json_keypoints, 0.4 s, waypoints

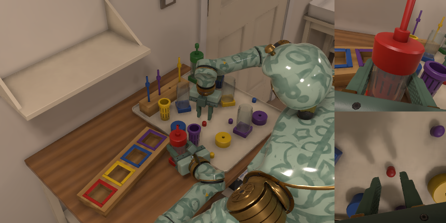R 507 -206 55, 0 1 -100, -98 -22 0, 32. L 480 4 84, 92 -38 -13, -38 -92 1, 54. Base. Camera -66 707 1017, 48 -58 -66, -79 -61 -4
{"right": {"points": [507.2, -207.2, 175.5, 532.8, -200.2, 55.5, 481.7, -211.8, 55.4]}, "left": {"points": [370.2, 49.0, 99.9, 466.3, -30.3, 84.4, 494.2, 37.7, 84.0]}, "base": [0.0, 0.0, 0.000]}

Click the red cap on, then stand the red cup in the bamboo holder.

{"right": {"points": [504.8, -205.8, 140.2, 530.9, -199.9, 20.3, 479.8, -211.2, 20.1]}, "left": {"points": [370.5, 49.1, 99.7, 468.3, -25.8, 83.9, 492.5, 33.2, 83.4]}, "base": [0.1, 0.0, 0.000]}
